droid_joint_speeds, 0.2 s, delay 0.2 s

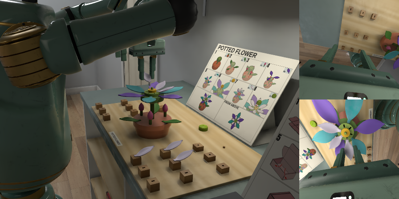R joints 114 6 -93 94 137 -104 28, 427 50 200, 0 3 -100, -100 -3 0, 26. L joints 112 64 -84 123 149 -127 -74, 403 282 230, 1 1 -100, 1 -100 -1, 70. Torso joints 278. Base. Camera 97 -823 434, 34 88 -32, 93 -36 -1

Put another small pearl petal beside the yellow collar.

[0.00, 0.01, 0.00, 0.00, 0.00, 0.00, 0.00, 0.84, 0.00, -0.01, 0.00, 0.00, 0.00, 0.00, 0.01, 0.36, 0.000, 0.000, 0.000, 0.00]
